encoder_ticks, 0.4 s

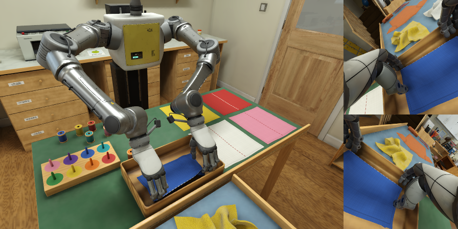R joints 83 55 -103 65 -97 33 -139, 785 -297 807, 0 0 -100, 100 -1 0, 56, tips 13 15 134, 25 86 135, 6 87 135, -11 87 131. L joints 86 11 -98 61 56 -56 86, 788 -105 807, 1 0 -100, -100 1 -1, 55, tips 13 -15 134, 25 -86 136, 7 -87 136, -11 -87 132. Torso joints 646. Base. Camera 1156 -494 1360, -69 47 -55, 55 84 4
2995,2669,880,2789,943,2421,461,56,13,15,134,25,86,135,6,87,135,-11,87,131,3032,2175,933,2747,2682,1412,3027,55,13,-15,134,25,-86,136,7,-87,136,-11,-87,132,646,0,0,2048

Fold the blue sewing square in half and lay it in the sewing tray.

2999,2669,892,2773,970,2434,426,56,12,15,134,25,86,135,6,87,135,-11,87,131,3042,2175,944,2732,2700,1410,3002,56,13,-15,134,25,-87,136,7,-86,135,-11,-86,132,646,0,0,2048
